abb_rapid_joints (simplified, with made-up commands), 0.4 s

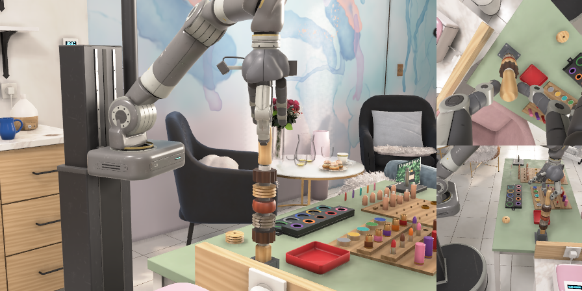R joints -3 42 -57 65 0 108 172, 625 -292 344, 0 0 -100, -29 96 0, 27, tips 0 -27 176, 30 125 157, 0 23 178, -30 123 158. Torso joints 698. Base. Camera 1032 -1301 501, -45 88 -17, 89 46 0
MoveAbsJ [-2.6,42.4,-57.0,64.9,0.1,108.0,171.7], v10, fine, tool0;
g_MoveTo 27.0;
Set_thumb [0.0,-26.8,175.7];
Set_index [30.3,124.8,156.9];
Set_middle [0.0,23.5,177.7];
Set_ring [-30.3,123.1,158.5];
Set_torso [698.2];
Set_base [0.0,0.0,0.0];

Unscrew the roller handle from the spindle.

MoveAbsJ [-2.6,42.2,-56.7,64.9,-0.2,107.9,170.9], v10, fine, tool0;
g_MoveTo 7.2;
Set_thumb [0.0,13.3,154.5];
Set_index [30.3,112.9,166.3];
Set_middle [0.0,-32.5,140.9];
Set_ring [-30.3,113.3,166.4];
Set_base [0.2,0.0,0.0];
